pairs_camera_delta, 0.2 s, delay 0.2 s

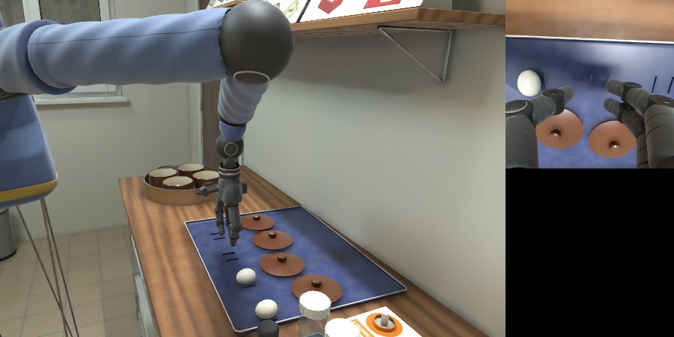R -68 189 1095, -2 95 30, -33 -29 90, 44, tips 0 -35 176, 15 32 178, -15 32 178. Base. Camera 599, 2 -96 -29

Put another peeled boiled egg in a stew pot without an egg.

position x=+48 y=+33 z=-79 rotation rx=-0.4 ry=-1.3 rz=-0.8 grip=-1 thumb thumb_x=+0 thumb_y=+0 thumb_z=+0 index index_x=+0 index_y=+0 index_z=+0 middle middle_x=+0 middle_y=+0 middle_z=+0 | base forward=+0 left=+0 turn_left=+0.0
